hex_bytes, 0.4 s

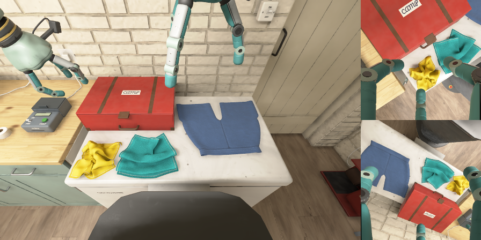R 26 137 278, 0 100 0, -100 0 0, 142, tips 0 -82 147, 71 41 147, -71 41 147. L -336 272 397, 21 94 28, 98 -19 -8, 69, tips 0 49 147, 34 -20 147, -34 -20 147. Base. Head 0 48. Camera 603, 0 75 67, 100 0 0

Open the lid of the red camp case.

8008008008008008000008008008008008008008008008007B08639E770496F847A1F8007BA7F47E08187F48218187F4800800800800800
